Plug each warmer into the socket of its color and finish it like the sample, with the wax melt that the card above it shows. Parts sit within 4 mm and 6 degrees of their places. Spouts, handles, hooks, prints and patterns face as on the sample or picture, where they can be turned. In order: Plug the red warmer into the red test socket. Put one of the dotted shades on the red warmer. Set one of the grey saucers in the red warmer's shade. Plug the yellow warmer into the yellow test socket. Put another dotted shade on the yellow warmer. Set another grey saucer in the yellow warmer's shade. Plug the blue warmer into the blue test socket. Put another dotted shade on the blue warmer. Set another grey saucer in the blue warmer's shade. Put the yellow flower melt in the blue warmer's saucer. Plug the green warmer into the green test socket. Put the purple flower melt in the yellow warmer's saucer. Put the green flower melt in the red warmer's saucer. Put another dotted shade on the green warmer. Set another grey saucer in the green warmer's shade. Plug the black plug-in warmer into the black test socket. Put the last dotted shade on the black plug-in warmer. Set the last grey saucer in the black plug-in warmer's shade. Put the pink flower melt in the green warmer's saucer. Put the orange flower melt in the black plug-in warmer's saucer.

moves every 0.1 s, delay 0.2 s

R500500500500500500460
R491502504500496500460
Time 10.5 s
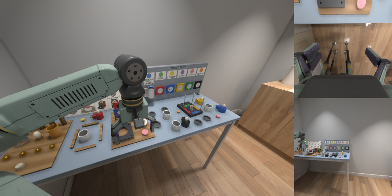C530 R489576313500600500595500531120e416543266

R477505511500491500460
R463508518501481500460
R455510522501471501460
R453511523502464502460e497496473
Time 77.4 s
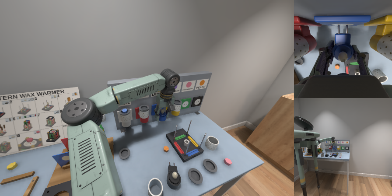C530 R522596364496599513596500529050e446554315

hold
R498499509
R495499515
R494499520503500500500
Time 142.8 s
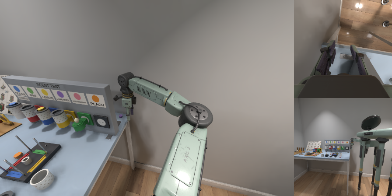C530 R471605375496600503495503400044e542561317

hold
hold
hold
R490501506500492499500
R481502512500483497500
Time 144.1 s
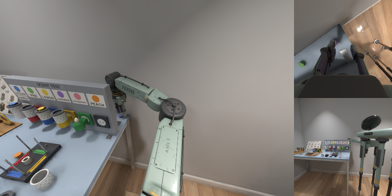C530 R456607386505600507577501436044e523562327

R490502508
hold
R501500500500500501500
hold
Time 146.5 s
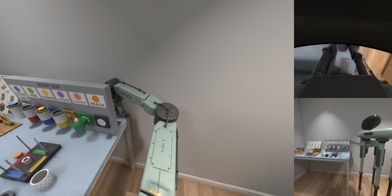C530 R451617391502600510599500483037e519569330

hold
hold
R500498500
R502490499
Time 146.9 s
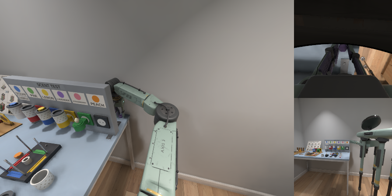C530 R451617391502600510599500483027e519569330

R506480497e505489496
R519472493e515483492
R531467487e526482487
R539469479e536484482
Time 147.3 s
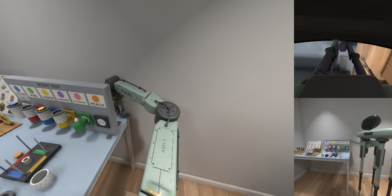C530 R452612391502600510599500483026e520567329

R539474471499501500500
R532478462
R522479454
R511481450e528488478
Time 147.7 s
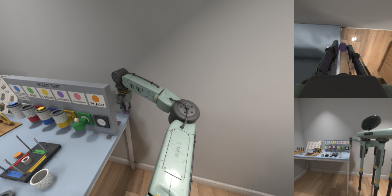C530 R467599381502599510598500482026e534561322

R505482447
R498484446499501500500
R492485447
R484484448e502485492
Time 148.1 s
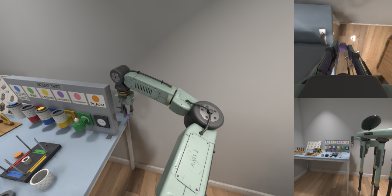C530 R472592363502599510598500482026e546557313

R477484451
R467483460499501500500
R458484471
R450484484e459478516
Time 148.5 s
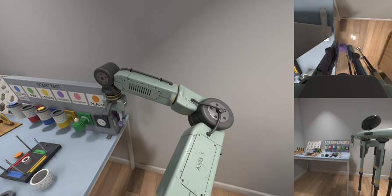C530 R465585340502599510598500481026e548551309

R446484494e452477516
R445485502499501500500e448480515
R446486506e448485514
R447487509e447491513
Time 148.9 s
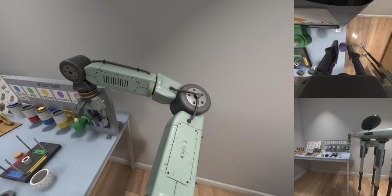C530 R444578334502600510598500480026e532542315

R446486512501500501500e444503516
R446488513e443507514
R446490514e443502507
R446491516501501501500e443498500
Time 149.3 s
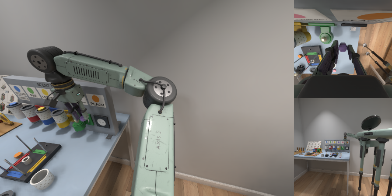C530 R425573337503600509598499480026e509538321

R447493517e443499496
R447495518e442501493
R448497518
R458500516
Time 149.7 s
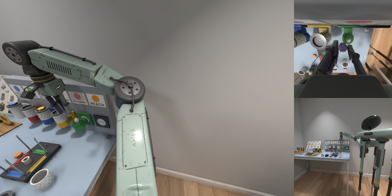C530 R400569344502600509598499479026e485538322

R468501513
R483501508
hold
hold
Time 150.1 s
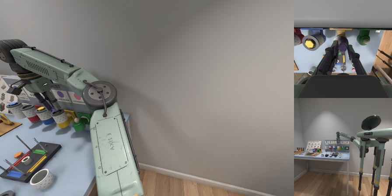C530 R384568349502600509598500479026e463541317

hold
hold
hold
R499508500
R499515501500501500500
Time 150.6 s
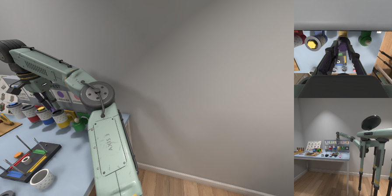C530 R383568350502600510598500479026e462541317

R499516501
R500510501
R500504500
hold
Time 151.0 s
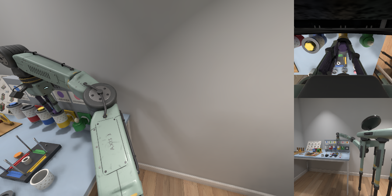C530 R383573350502600510598500478026e463543319

hold
hold
R500500500499500500517
hold
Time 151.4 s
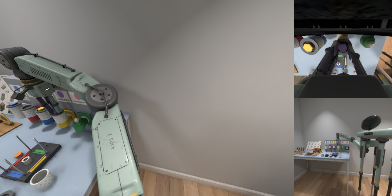C530 R383574350502600510598500478026e463544319

hold
hold
hold
R501499499
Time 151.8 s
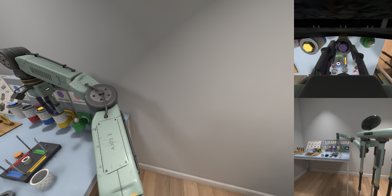C530 R383574350502600509598500478044e463544319

R503492497
R508484492e506488497
R519481481e522484500
R530483470e535484504
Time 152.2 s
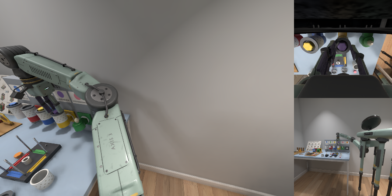C530 R384572349502600509598500478044e463543319

R537488464e545487505
R538493462e545490504
R539497461e543492502
R540499460499500499500e542493500
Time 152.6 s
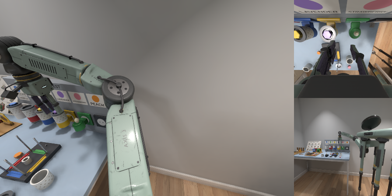C530 R396566337501600510598501478044e477537320

R540500461
R540501460
R539502461
R540502460e536497494
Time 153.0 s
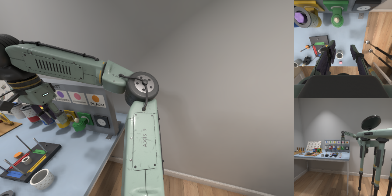C530 R412565321501599510598501478044e495534320

R539501461
R537501463
R530502470
R522502478
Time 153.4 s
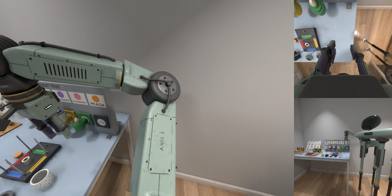C530 R428566305502599510598501478044e509533318

R512501489
R504500496
hold
hold
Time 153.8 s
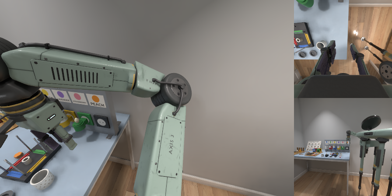C530 R436567298502600510598500478044e517534316

hold
B505496499
B514487499
B524477498
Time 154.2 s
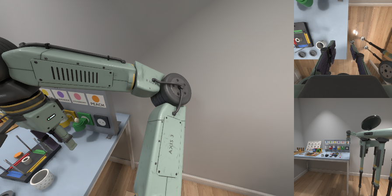C530 R436567298502600509598500478044e517534316

B532469498
B538465497
B540463497
B539463496
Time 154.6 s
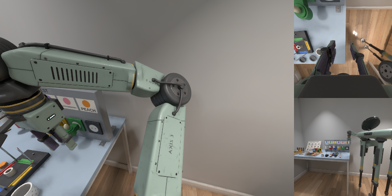C530 R436567298502600509598500478044e516534314

B534468497
B529473498
B520482499
B509491499
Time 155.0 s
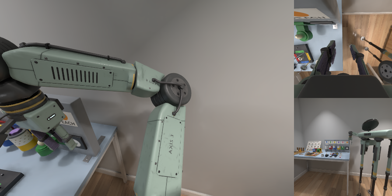C530 R436567298502600509598500478044e516534314

hold
hold
hold
hold
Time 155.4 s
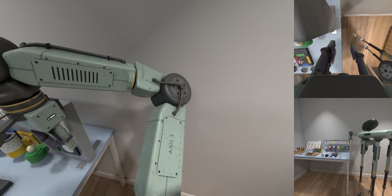C530 R436567298502600509598500478044e517534316

hold
R515497507
R530495516
R537496530500501500500
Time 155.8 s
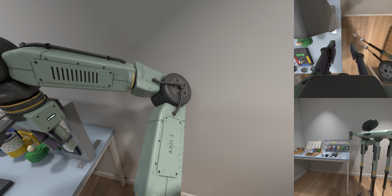C530 R436567298502600509598500478044e517534316

R532499541
R524503551e526515496
R515506556500501500500e518505494
R506507558e506504499
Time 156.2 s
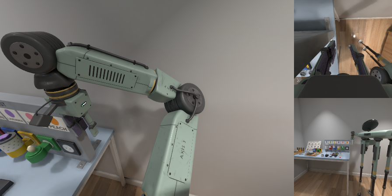C530 R450565311502600509597500477044e529541316

R499508559501501500500e494507507
R489509556501501499500e483507512
R479510550e475504514
R465511538501501500500
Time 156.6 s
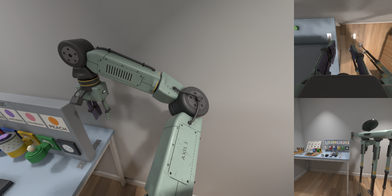C530 R452568335502600508597500476044e532545316

R453512527
R445513517502501500500
R442515513502501500500
R442517511e449502509
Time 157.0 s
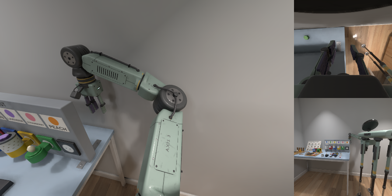C530 R437573349503600508597499474044e519546323

R443519511501501501500e450503506
R444522511e450506504
R446526510501501501500
R450532509501501501500
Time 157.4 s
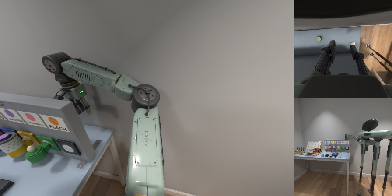C530 R414580354504600508596499473044e498547327

R453538509501501501500
R459541509
R461543510501501501500e466519498
R469537509e473515497
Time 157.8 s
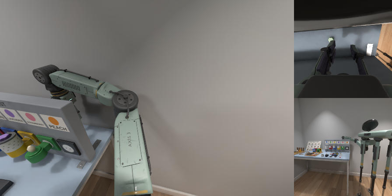C530 R395594358504600508596499471044e479553328

R478527506e481513498
R488515503
hold
hold
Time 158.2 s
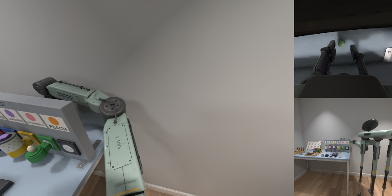C530 R384608361503600508595499470044e467561327

hold
hold
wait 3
R499500499
hold
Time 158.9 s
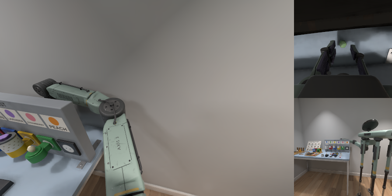C530 R383608362503600509596500470044e466562327

hold
hold
R500511500
R500522500
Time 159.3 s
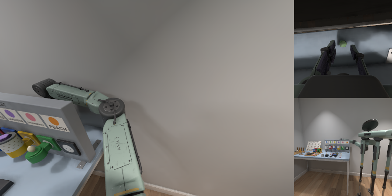C530 R383608361503600509596500470044e466562327

R500524500
R500517500501500500500
R500508500
hold
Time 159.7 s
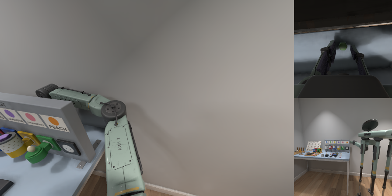C530 R383616361503600509596500470044e467565328

hold
hold
R500500500500500500482
hold
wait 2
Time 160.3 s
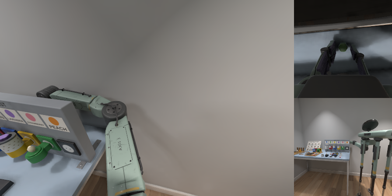C530 R383617361503599510595500470043e467566329

hold
hold
R500494500
R501484499
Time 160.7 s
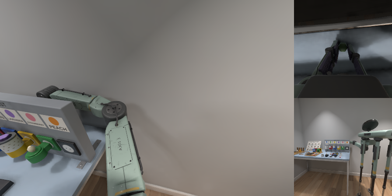C530 R383617361503599510596500470027e467566329

R505470498500498500500e503484497
R511459497500496500500e509477497
R518451496500494500500e515474497
R524450494499493500500e520476498
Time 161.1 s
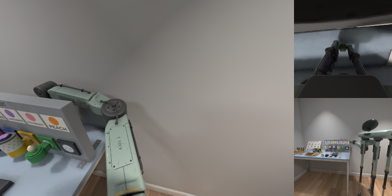C530 R385608361503599510596500472027e468563328

R527452493499493500500e523477498
R530453492500493500500e525477498
R532456491500492499500e527478496
R535458491500492499500
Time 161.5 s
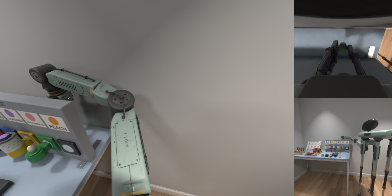C530 R394588358501600510598501481027e475553327

R538461491499492499500
R541466490499492500500
R546471489500492500500
R548478487500492499500e544491494
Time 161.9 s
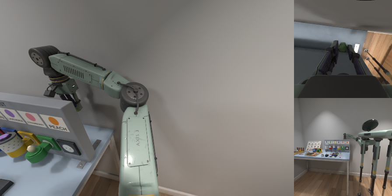C530 R409571355500599510600500493027e488545326

R550484484499492499500e547495493
R550491480499491499500e548501493
R548496475499491500500e547505492
R545499467499492499500
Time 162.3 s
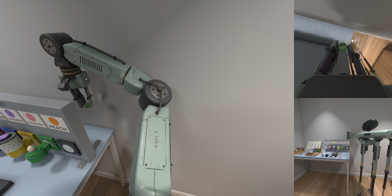C530 R429563349499599511600500505027e506541323

R537500460499492499500e541499484
R528502454499492499500e537492480
R518504449499493500500e527493483
R508506447499493500500e515496490
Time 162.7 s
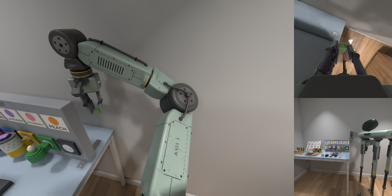C530 R444562336498599511599500515027e525543319

R500509446498493500500
R493510448498494500500
R489511454499495500500
R488511465499497499500e485499507
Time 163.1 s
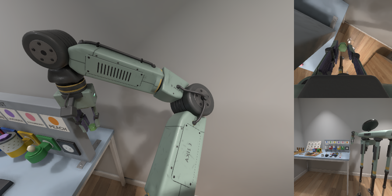C530 R449564315497599511597500526027e533540313

R490509477
R495504490
R499501497499500501500
R500500500
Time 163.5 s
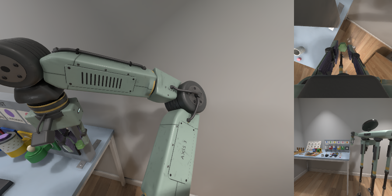C530 R445568300498599510595499530027e528539315

hold
B499502499
B496506497
B491513495
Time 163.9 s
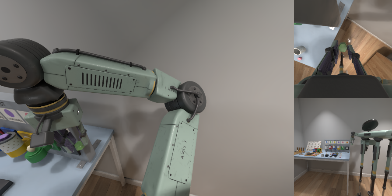C530 R445568299497599510595500530027e528539315

B487519492
B483526489
B480531486
B477536484
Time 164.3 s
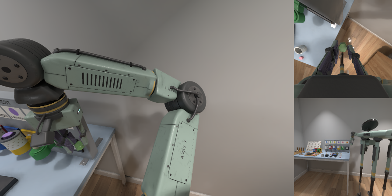C530 R445568299497600509595500530027e529539317

B475539483
B474542481
B473543480
B472544480
